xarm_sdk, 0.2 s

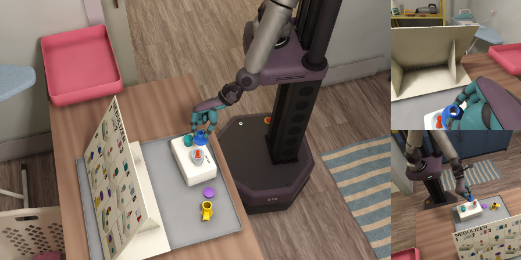R 374 375 199, 22 49 -84, 91 -41 0, 8, tips 15 31 124, 15 64 125, 6 45 63, -10 43 56, -22 42 51. Base. Camera 488 1184 1345, -7 -58 -81, -99 13 -1
arm.set_servo_cartesian([374.0, 375.1, 199.2, -179.8, -32.8, 65.6])
arm.set_gripper_position(70)
arm.move_thumb(15.2, 31.3, 124.2)
arm.move_index(15.1, 63.5, 125.3)
arm.move_middle(6.2, 44.7, 62.6)
arm.move_ring(-9.8, 42.7, 55.6)
arm.move_little(-22.2, 42.3, 50.5)
base.move(0.0, 0.0, 0.0)

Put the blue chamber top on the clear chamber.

arm.set_servo_cartesian([385.9, 399.4, 190.5, -180.3, -32.4, 65.9])
arm.set_gripper_position(0)
arm.move_thumb(16.1, 43.0, 121.1)
arm.move_index(16.5, 52.6, 122.2)
arm.move_middle(6.2, 44.8, 62.6)
arm.move_ring(-9.9, 42.4, 55.7)
arm.move_little(-21.7, 41.9, 51.0)
base.move(0.0, 0.1, 0.0)
